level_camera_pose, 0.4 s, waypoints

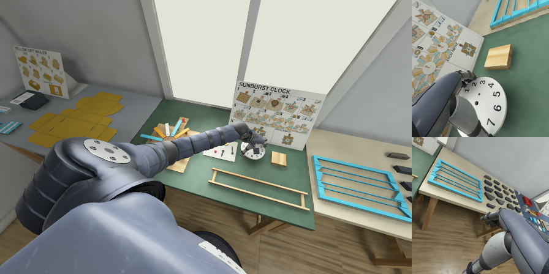R 563 462 -145, 0 100 0, 63 0 78, 96, tips 15 -12 123, 21 106 124, 4 106 125, -13 107 122, -28 104 102. L 245 669 442, 2 100 1, -92 2 -39, 96, tips 14 18 119, 21 -114 119, 4 -115 119, -13 -112 119, -28 -109 99. Base. Head 39 52. Camera 703, 0 78 62, 100 0 0
R641615214500600500563500578096t500500500i500500500m500500500r500500500l500500500 L561667360502600501408502461096t500500500i500500500m500500500r500500500l500500500 B500500500 E500500

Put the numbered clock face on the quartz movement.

R641615214500600500563499578096 L547659367502600500408502461096t499480505i499517505m501505501r501506502l500499500
